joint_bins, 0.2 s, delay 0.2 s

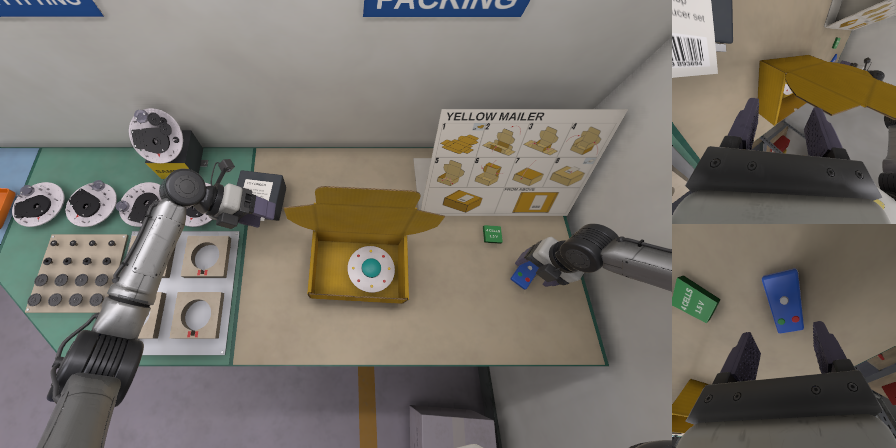R joints 22 80 -71 98 68 -44 79, 294 -530 72, 0 1 -100, -81 -59 0, 67. L joints 34 22 -38 75 86 -82 11, 525 99 169, -19 -75 -64, -15 -62 77, 58. Torso joints 511. Base. Head -11 69. Camera 215 -11 834, 36 -7 -93, -20 -98 0

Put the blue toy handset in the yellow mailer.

128 128 128 128 128 128 128 181 128 128 128 128 128 128 128 157 128 128 128 128 128 128
